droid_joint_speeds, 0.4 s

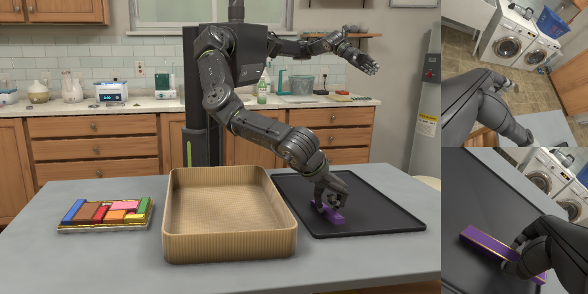R joints 39 42 -16 44 79 -71 -65, 560 -442 835, -7 8 -99, 78 62 0, 11, tips 13 23 104, 13 56 105, 5 36 59, -8 34 53, -18 33 48. L joints 58 78 -53 132 54 -46 135, 510 195 1155, 41 -85 -33, -78 -52 36, 81, tips 13 10 103, 18 -89 104, 3 -89 105, -11 -90 102, -24 -88 86. Torso joints 767. Base. Camera 728 -1222 1221, -50 82 -29, 85 52 -1

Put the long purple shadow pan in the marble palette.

[-0.12, 0.13, 0.06, 0.30, 0.04, -0.08, 0.18, 1.00, 0.000, 0.000, 0.000, 0.000, 0.000, 0.000, 0.000, 0.000, 0.000, 0.000, 0.000, 0.000, 0.000, 0.000, 0.000, 0.00, 0.00, 0.00, 0.00, 0.00, 0.00, 0.00, 0.00, 0.000, 0.000, 0.000, 0.000, 0.000, 0.000, 0.000, 0.000, 0.000, 0.000, 0.000, 0.000, 0.000, 0.000, 0.000, 0.000, 0.000, 0.000, 0.000]
